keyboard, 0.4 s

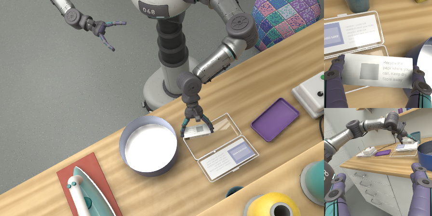R -257 863 646, 89 7 -44, -45 25 -86, 83, tips 0 -50 96, 8 49 97, -8 49 97. L 1 952 318, 10 79 -61, -99 0 -17, 83, tips 0 49 96, 8 -46 98, -8 -50 96. Camera 1927, -11 91 39, 99 12 0

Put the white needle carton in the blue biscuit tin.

L> a61 r11 s10 e15 x12
